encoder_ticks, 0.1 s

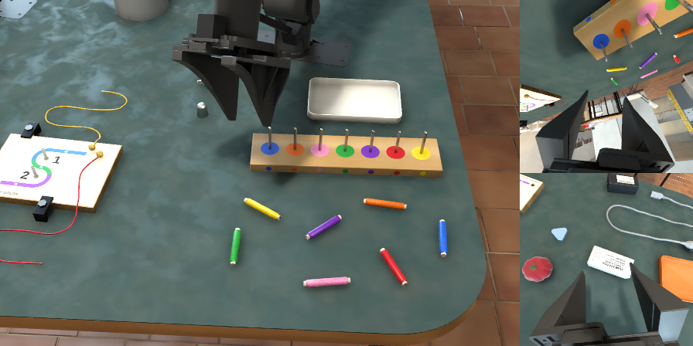R joints -33 -46 156 36 60 119, 302 -316 884, 68 16 -72, 49 -82 29, 75. L joints 4 -21 134 29 95 -27, 357 311 880, 63 3 -78, 37 86 34, 59. Camera 951 494 1417, -67 -19 -72, -26 97 -2
1673,1524,3826,2454,2730,3406,75,2098,1807,3569,2375,3125,1744,59

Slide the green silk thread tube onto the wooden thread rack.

1673,1524,3826,2454,2730,3406,75,2071,1950,3455,2371,3124,1830,45
